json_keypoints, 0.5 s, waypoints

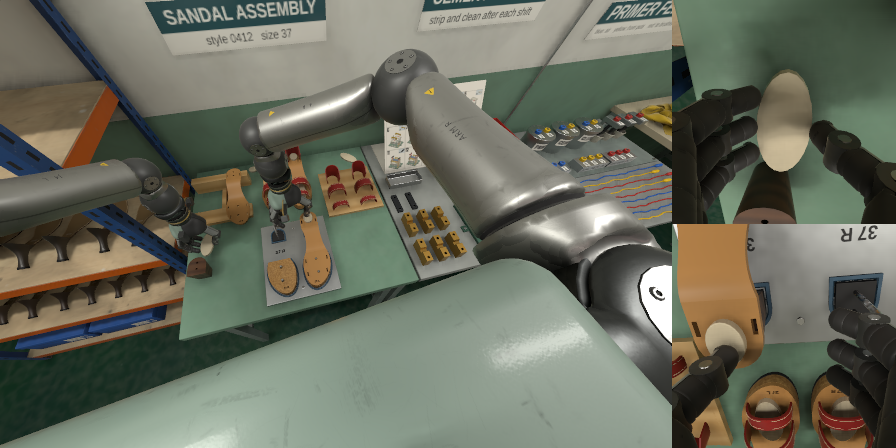R 548 -23 105, 0 -6 -100, 11 99 -6, 63, tips 0 -42 145, 23 39 147, 0 39 147, -23 38 147. L 581 274 45, 0 2 -100, -16 -99 -2, 36, tips 0 27 144, 23 -24 147, 0 -26 146, -23 -25 146. Base. Head -19 58. Camera 123 -20 707, 50 -18 -85, -33 -94 0
{"right": {"points": [547.5, -15.7, 225.2, 543.2, -64.3, 108.0, 552.1, 17.9, 102.9], "thumb": [0.0, -42.0, 145.3], "index": [23.0, 38.8, 146.7], "middle": [0.0, 38.5, 146.7], "ring": [-23.0, 38.4, 146.6]}, "left": {"points": [581.5, 271.5, 164.8, 576.6, 246.3, 44.2, 585.7, 301.8, 45.4], "thumb": [0.0, 27.4, 144.4], "index": [23.0, -24.3, 146.6], "middle": [0.0, -26.5, 146.5], "ring": [-23.0, -24.6, 146.0]}, "base": [0.0, 0.0, 0.000], "head": [-0.334, 1.013]}

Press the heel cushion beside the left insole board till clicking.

{"right": {"points": [546.5, -25.8, 228.1, 543.3, -70.7, 109.7, 551.8, 9.9, 106.7], "thumb": [0.0, -40.2, 146.1], "index": [23.0, 38.2, 146.9], "ring": [-23.0, 38.8, 146.6]}, "left": {"points": [575.1, 264.5, 173.0, 571.4, 246.0, 52.7, 578.5, 287.2, 53.4], "thumb": [0.0, 25.1, 143.9], "index": [23.0, -23.7, 145.7], "middle": [0.0, -23.9, 146.0], "ring": [-23.0, -24.2, 146.0]}, "base": [-0.3, 0.4, 0.000]}
